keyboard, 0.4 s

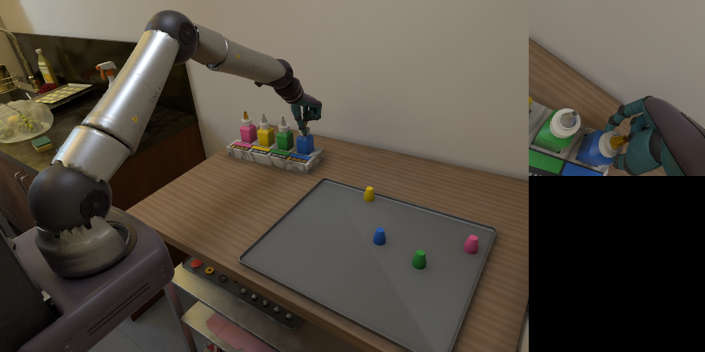R 70 508 1069, 1 100 -3, 66 2 75, 10, tips 0 29 124, 30 63 125, 7 45 69, -10 42 62, -21 41 55. Base. Camera 627, -6 53 85, 99 11 0

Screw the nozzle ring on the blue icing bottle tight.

> z13 thumb 12 -9 0 index -12 9 1
